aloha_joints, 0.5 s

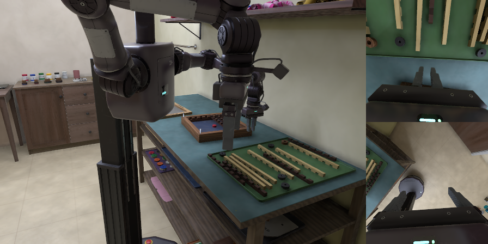R joints -12 138 19 106 -76 44 125, 433 -358 390, 0 0 -100, 0 -100 0, 110. L joints 82 74 -95 92 -77 -3 58, 440 441 107, -1 0 -100, -76 -65 0, 18. Torso joints 827. Base. Camera 495 -901 608, -29 90 -34, 95 31 0
[1.431, 1.298, -1.661, 1.603, -1.352, -0.049, 1.012, 0.17, -0.211, 2.400, 0.336, 1.842, -1.322, 0.776, 2.181, 1.00, 0.827, 0.000, 0.000, 0.000]

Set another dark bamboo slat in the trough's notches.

[1.558, 0.946, -1.810, 1.428, -1.321, 0.026, 1.224, 0.17, -0.206, 2.403, 0.335, 1.839, -1.327, 0.781, 2.176, 1.00, 0.825, 0.000, 0.000, 0.000]
